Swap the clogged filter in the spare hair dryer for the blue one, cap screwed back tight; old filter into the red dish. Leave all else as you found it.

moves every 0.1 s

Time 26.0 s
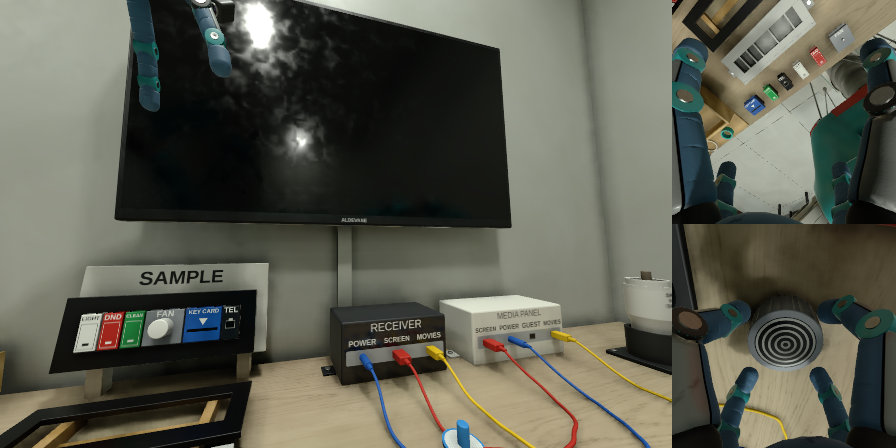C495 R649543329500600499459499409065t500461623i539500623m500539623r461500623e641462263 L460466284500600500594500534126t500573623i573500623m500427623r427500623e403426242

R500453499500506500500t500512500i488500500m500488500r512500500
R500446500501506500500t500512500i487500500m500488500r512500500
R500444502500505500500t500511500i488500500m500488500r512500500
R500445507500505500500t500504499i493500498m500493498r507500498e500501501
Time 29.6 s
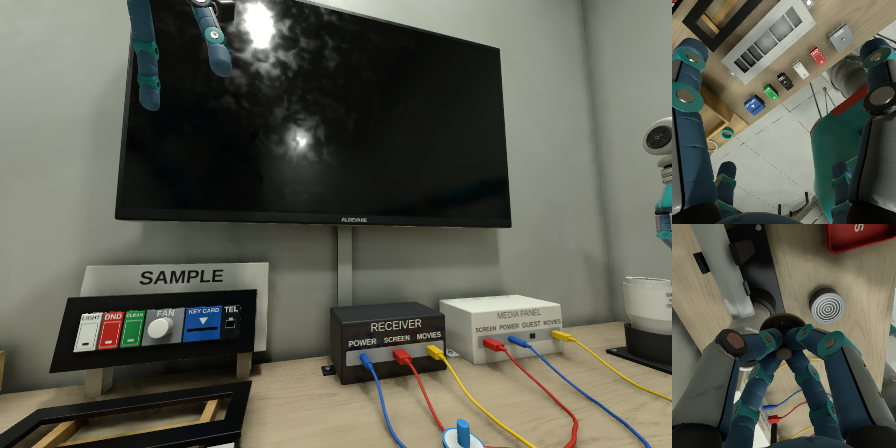C495 R661504346501600500430501428007t500490623i510500623m500510623r490500623e635462281 L460466284500600500594500534126t500573623i573500623m500427623r427500623e403425242

R538507459500504500500
R536514461500504500500
R533522464500505500500
R529531468500505500500
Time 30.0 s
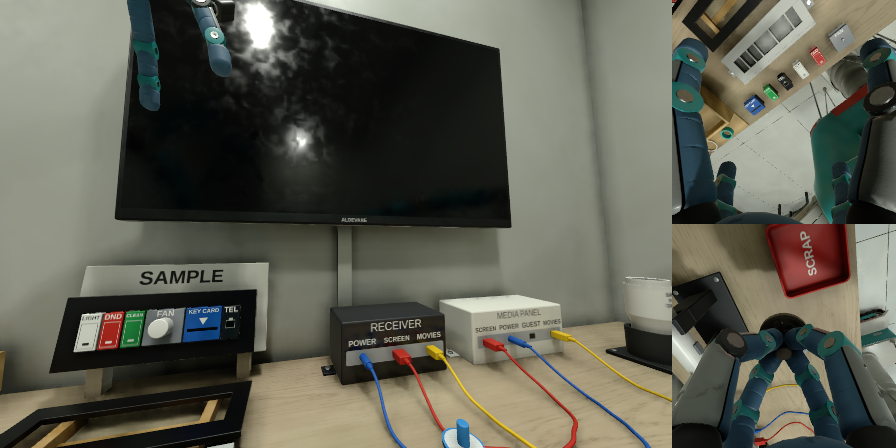C495 R676512331501600500425501433007t500490623i510500623m500510623r490500623e639461268 L460465284500600500594500534126t500573623i573500623m500427623r427500623e403425242

R525538473500504500500e505504487
R520543479500504500500
R514543485500504500500
R511535488500505500500
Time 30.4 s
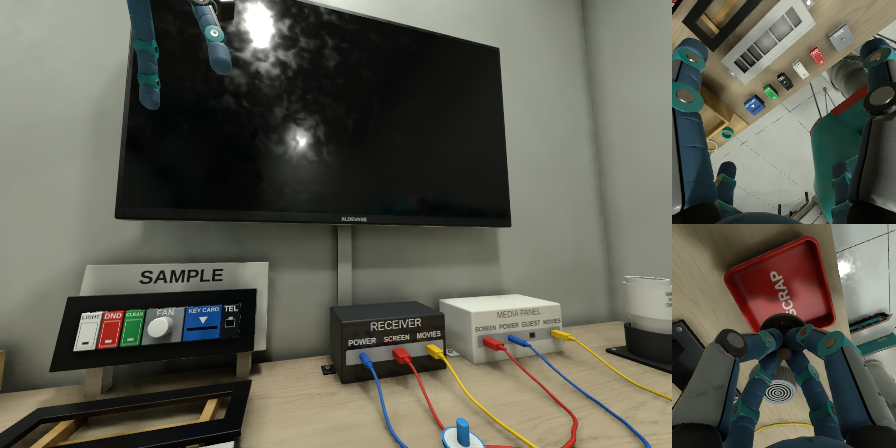C495 R683531322500600500422500438007t500490623i510500623m500510623r490500623e641462265 L460465284500600500594500534126t500573623i573500623m500427623r427500623e403425242

R507524493500504500500
R503512497
R501503499
hold
hold
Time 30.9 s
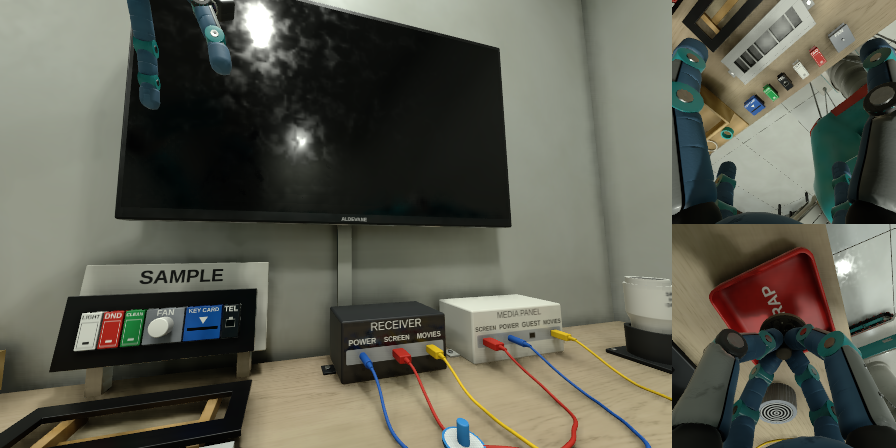C495 R685536321500600500420500440007t500490623i510500623m500510623r490500623e641463267 L460465284500600500594500534126t500573623i573500623m500427623r427500623e403425242

R501505502501502500500
R501513505501505500500
R502520504500505500500
R501523502500505500500t500509495i487499493m500488494r514499492
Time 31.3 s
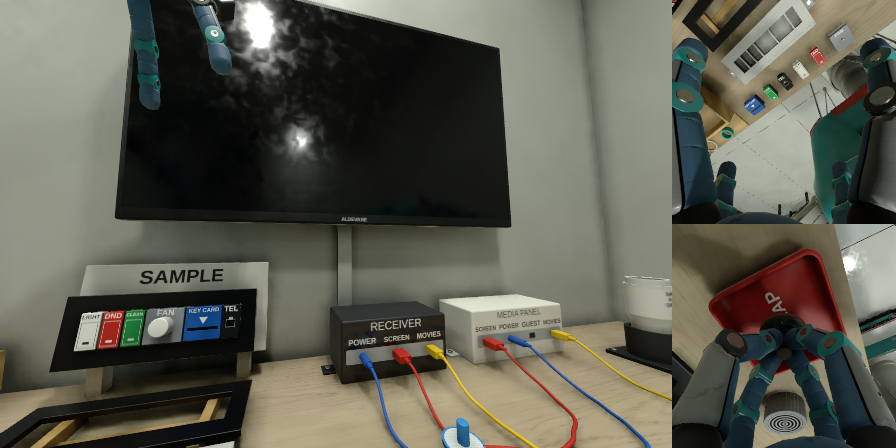C495 R685541323500600500417500444007t500490623i510500623m500510623r490500623e640465270 L460465284500600500594500534126t500573623i573500623m500427623r427500623e403425242

R501518500500505500500
R500510500500505500500t500507497i490499495m500491496r511499494
R500504500t500502499i496500498m500497498r504500498
R500502500t500499500i501500500m500501500r499500500
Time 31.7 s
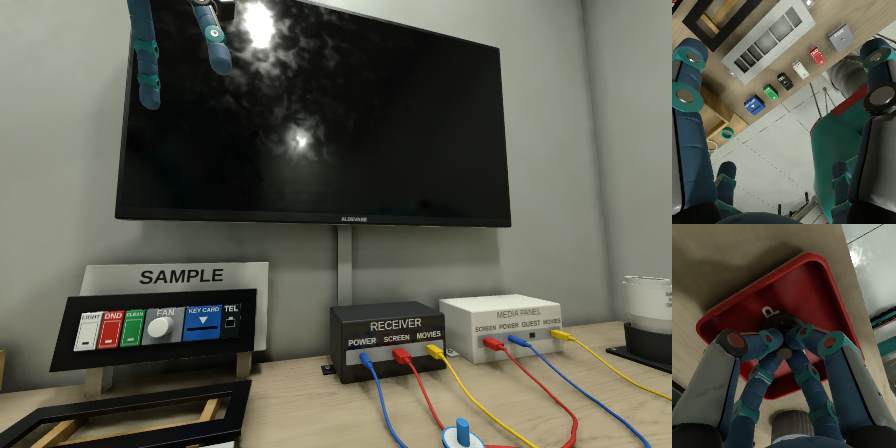C495 R685547323500600500414500450008t500489623i510500623m500511623r489500624e640467273 L460465284500600500594500534126t500573623i573500623m500427623r427500623e403425242

Rt500498500i502500500m500502500r498500500
Rt500497500i503500500m500503500r497500500
Rt500496500i504500500m500504500r496500500
Rt500492500i508500500m500508500r491500500
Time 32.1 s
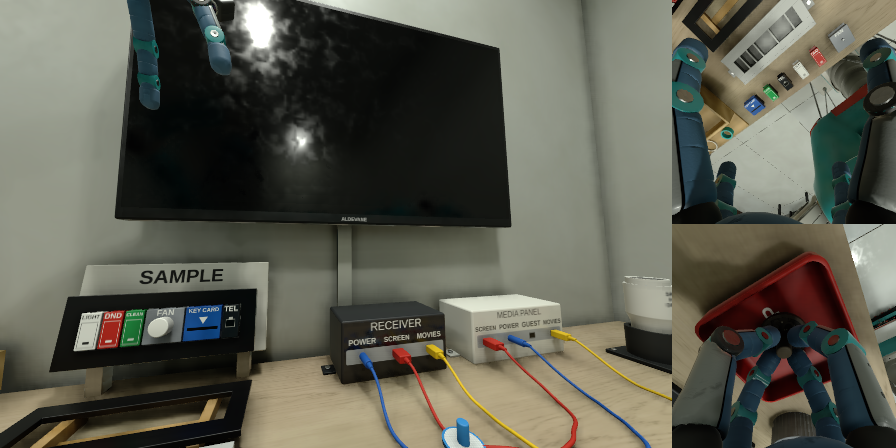C495 R685547323500600500414500450013t500487623i513500623m500513623r487500624e639467273 L460465284500600500594500534126t500573623i573500623m500427623r427500623e403425242

hold
Rr495500500
hold
R499496499500498500500
